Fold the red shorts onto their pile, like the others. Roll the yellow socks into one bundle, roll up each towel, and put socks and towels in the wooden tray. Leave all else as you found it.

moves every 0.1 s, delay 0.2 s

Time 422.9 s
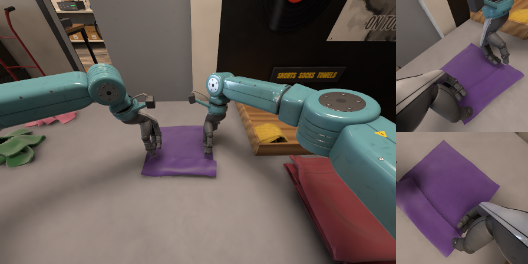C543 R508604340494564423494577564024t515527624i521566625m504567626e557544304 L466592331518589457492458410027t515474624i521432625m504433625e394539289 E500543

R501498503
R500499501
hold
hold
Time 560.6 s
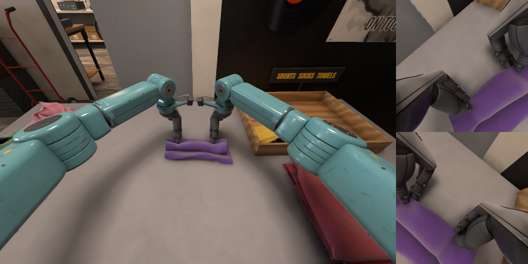C543 R515611361490586450500550587004t515531625i522550625m504550626e560558303 L480611360510586450500450414002t516466626i521450626m504449626e434555303 E500543

R500493500506500500500t504538483m502488493 L499494500506500500500e484496499
R500487500510500500500 L499488500510500500500e477493498
R499482499513500500500 L500482500513500500500
R499480499515500500500i498479489 L500479499515500500500
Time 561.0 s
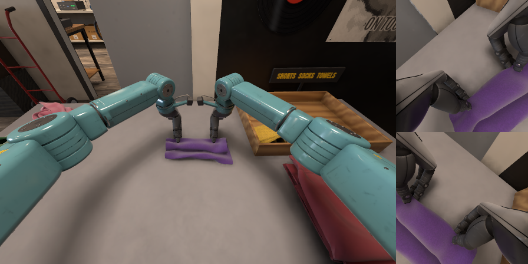C543 R515610361491588454500547588003t515532625i521549625m505550626e563558302 L479610360510588453500453412001t516464626i521448626m503449626e431554303 E500543

R500480499515500500500 L500479499515500500500
R500480500515500500500m501486492 L500479500515500500500
R500479500515500500500e519494498 L500479501515500500500
R500478500515500500500 L499479501515500500500
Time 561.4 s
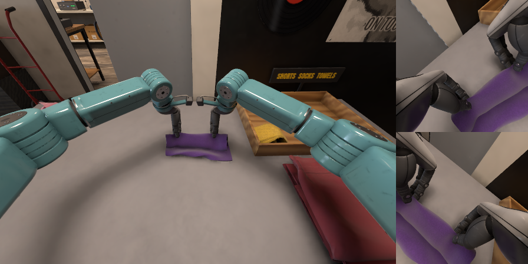C543 R514601361491597476500524597003t515533625i521550625m504551627e575558301 L479601361510597476500476403000t516463626i521448626m503449626e418551301 E500543

R500477501515500501500 L500478501515500500500
R500476502515500501500 L500476502515500500500
R500475503515500500500 L500475503515500500500e489491496
R500475505514500499500 L500474504515500500500e491490497
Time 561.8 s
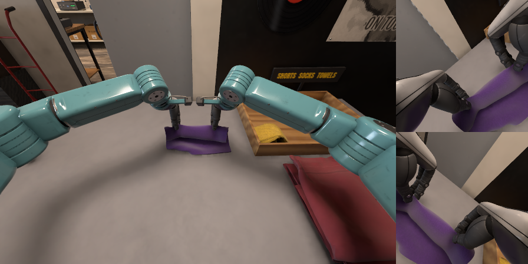C543 R514591362490600499500501600003t516534625i521550626m506551627e582555300 L479591362510600499500499400000t516463626i521447626m503450625e412548299 E500543

R500474506514500500500 L500474505514500500500
R500475507513500500500 L500475507513500500500
R500475507512500500500 L500475508512500500500
R500478506510500500500 L500478506510500500500
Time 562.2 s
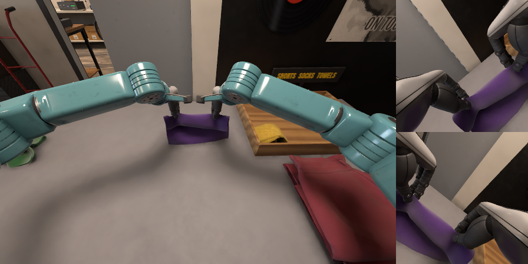C543 R514580365490597520500480598002t516534625i521551626m507552627e584553299 L479580365510597520500521402000t516462626i521447626m503450625e409545298 E500543

R500483505508500500500 L500484505507500500500
R500491503505500500500 L500491503504500500500
hold
L500499500501500500500
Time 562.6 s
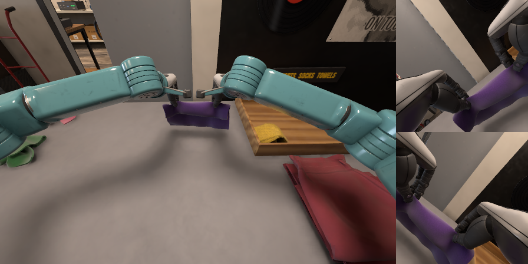C543 R514572368490594533500467594002t516534625i521551626m507552627e585551299 L479572368509594532500532405000t517462626i521447626m503450625e408544298 E500543

L500500500
hold
hold
hold
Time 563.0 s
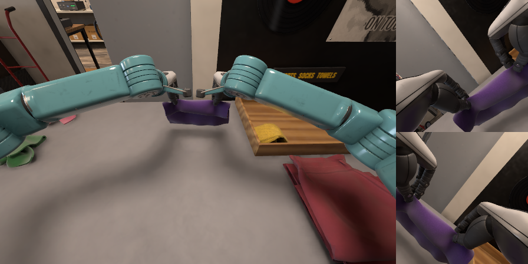C543 R514571368490594534500466594002t516534625i521551626m507552627e585551299 L479571368510593534500534406000t517462626i521447626m503450625e408543298 E500543

hold
hold
hold
hold
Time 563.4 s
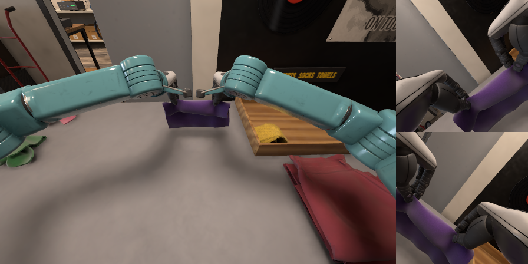C543 R514571368490594534500466594002t516534625i521551626m507552627e585551299 L479571368510594534500534406000t517462626i521447626m503450625e408543298 E500543

hold
hold
hold
hold
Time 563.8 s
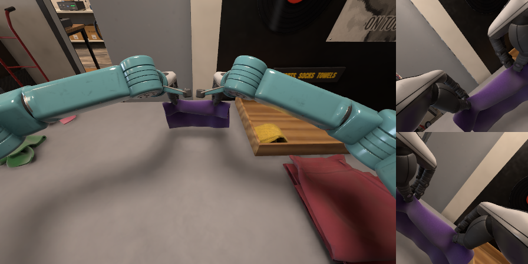C543 R514571368490594534500466594002t516534625i521551626m507552627e585551299 L479571368510594534500534406000t517462626i521447626m503450625e408543298 E500543

hold
hold
hold
hold
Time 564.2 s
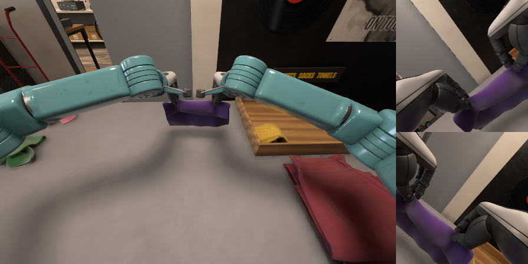C543 R514571368490594534500466594002t516534625i521551626m507552627e585551299 L479571368510594534500534406000t517462626i521447626m503450625e408543298 E500543

hold
hold
hold
hold
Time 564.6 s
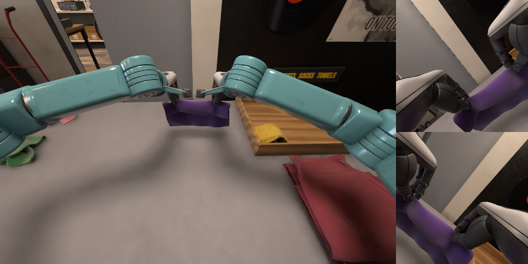C543 R514571368490594534500466594002t516534625i521551626m507552627e585551299 L479571368510594534500534406000t517462626i521447626m503450625e408543298 E500543

hold
hold
hold
hold
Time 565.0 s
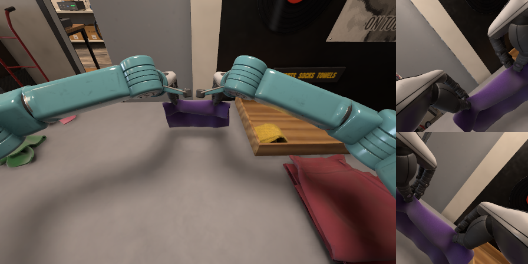C543 R514571368490594534500466594002t516534625i521551626m507552627e585551299 L479571368510594534500534406000t517462626i521447626m503450625e408543298 E500543

hold
hold
hold
hold
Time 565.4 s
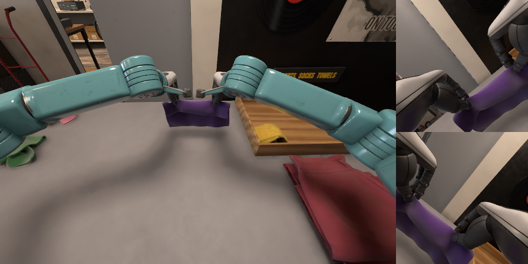C543 R514571368490594534500466594002t516534625i521551626m507552627e585551299 L479571368510594534500534406000t517462626i521447626m503450625e408543298 E500543

hold
hold
hold
hold
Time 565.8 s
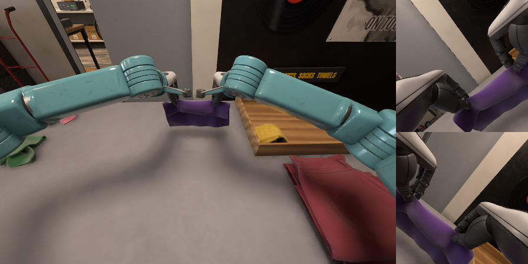C543 R514571368490594534500466594002t516534625i521551626m507552627e585551299 L479571368510594534500534406000t517462626i521447626m503450625e408543298 E500543

hold
hold
hold
hold
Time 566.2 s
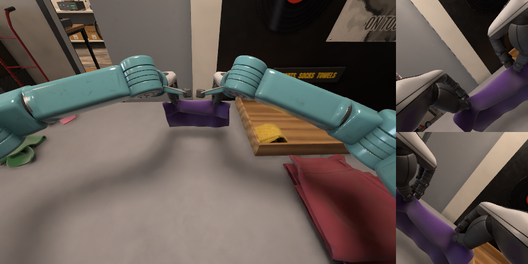C543 R514571368490594534500466594002t516534625i521551626m507552627e585551299 L479571368510594534500534406000t517462626i521447626m503450625e408543298 E500543

R505491506502500500500e503493500 L505492506502500500500
R510483512504500500500e505489499 L510484512504500500500
R512480514505500500500 L512480514505500500500
R511481513505500500500 L511481513505500500500
R507488508 L506489508
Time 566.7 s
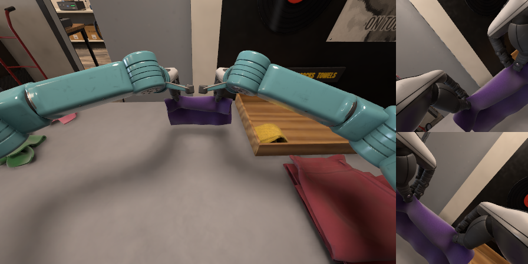C543 R516568371491593537500463593002t516534625i521551626m507552627e586549299 L482568371510593537500537407000t517462626i521447626m503450625e411542299 E500543

R503496503
hold
hold
L500500500
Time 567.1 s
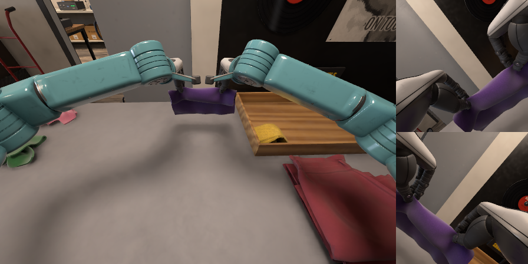C543 R519563375491591540500459591002t516534625i521551626m507552627e587547299 L484563375509591540500541409000t517462626i521447626m503450625e415540300 E500543

hold
B500495500
B500488500
B500479500
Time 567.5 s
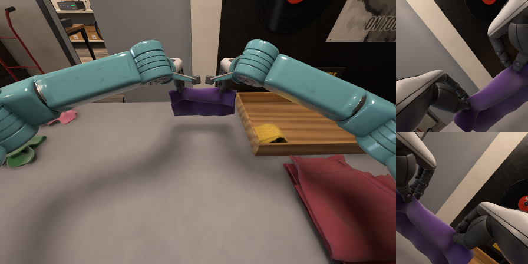C543 R520563375491591540500459591002t516534625i521551626m507552627e588547299 L484563375510591541500541409000t517462626i521447626m503450625e415541300 E500543

B501470500
B501462500
B500455500
B500449500
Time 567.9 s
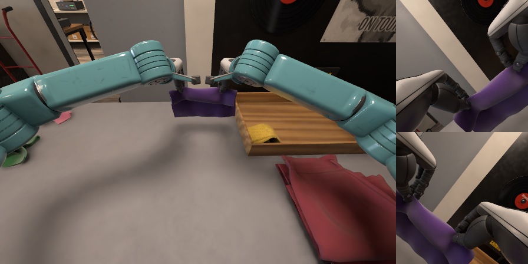C543 R520563375491591541500459591002t516534625i521551626m507552627e587547299 L485563375510591541500541409000t517462626i521447626m503450625e415541300 E500543

B501444500
B501440500
B501436500
B501434500
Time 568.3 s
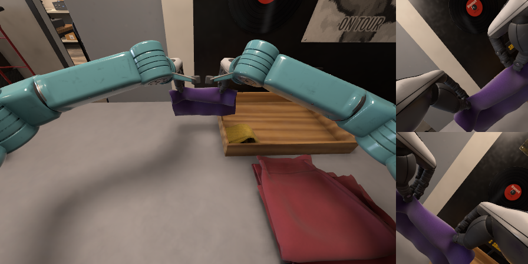C543 R520563375491591541500459591002t516534625i521551626m507552627e587547299 L484563375510591541500541409000t517462626i521447626m503450625e415541300 E500543

B501433500
B501433500
B501434500
B501436500
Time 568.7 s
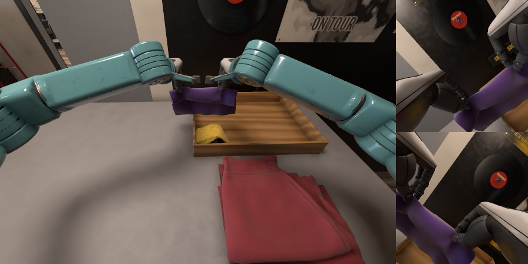C543 R519563375491591540500459591002t516534625i521551626m507552627e587547299 L484563375510591541500541409000t517462626i521447626m503450625e414541300 E500543

B500440500
B500444500
B501450500
B501456500
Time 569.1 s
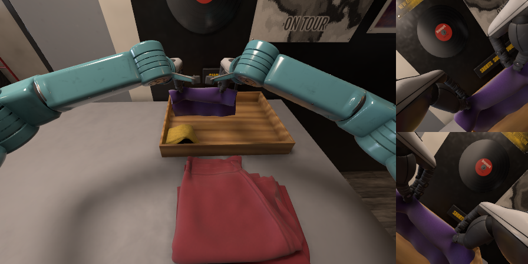C543 R519563375490591540500459591002t516534625i521551626m507552627e590547299 L484563375509591540500541409000t517462626i521447626m503450625e417541300 E500543

B501463500
B500471500
B500479500
B500487500
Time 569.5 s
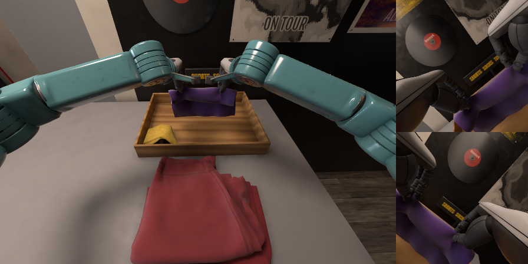C543 R519563375490591540500459591002t516534625i521551626m507552627e587547299 L484563375509591540500541409000t517462626i521447626m503450625e414541300 E500543

hold
hold
B500500500
hold
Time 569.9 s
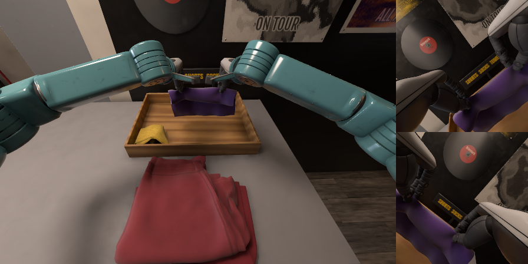C543 R519563375490591540500459591002t516534625i521551626m507552627e587547299 L484563375509591540500541409000t517462626i521447626m503450625e414541300 E500543

hold
hold
hold
hold
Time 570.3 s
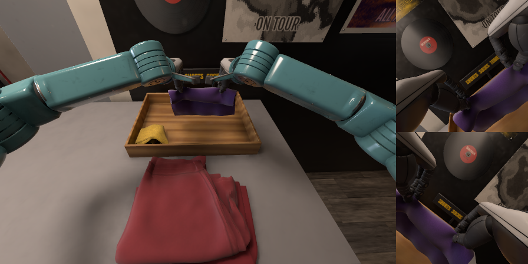C543 R519563375490591540500459591002t516534625i521551626m507552627e587547299 L484563375509591541500541409000t517462626i521447626m503450625e414541300 E500543

hold
hold
hold
hold
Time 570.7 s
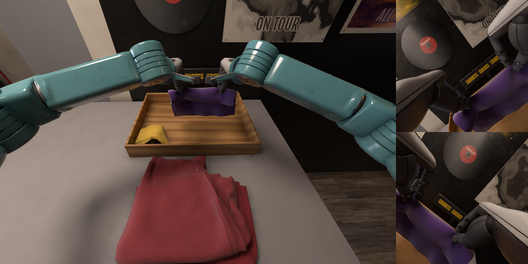C543 R519563375491591540500459591002t516534625i521551626m507552627e587547299 L484563375509591540500541409000t517462626i521447626m503450625e415541300 E500543

hold
hold
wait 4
R502502504 L502502504
R504505509 L504505508
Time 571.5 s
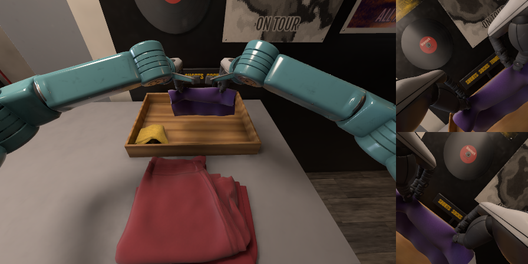C543 R519563375491591540500459591002t516534625i521551626m507552627e587547299 L484563375509591541500541409000t517462626i521447626m503450625e415541300 E500543

R506508513 L507508513
R508510516501499500500 L508511516501499500500
R508512518 L508512517
R508514518501499500500 L508513516
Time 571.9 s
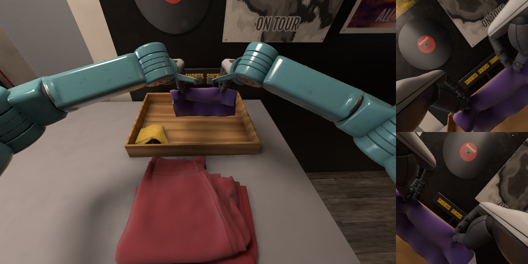C543 R521565378491591540500459591002t516534625i521551626m507552627e587548299 L486565378509591540500541409000t517462626i521447626m503450625e417542301 E500543

R506514516502499500500 L507514516502500500500
R506515515 L506515516
R506516515502500500500 L505515515502499500500
R506517515503500500500 L505516514503500500500
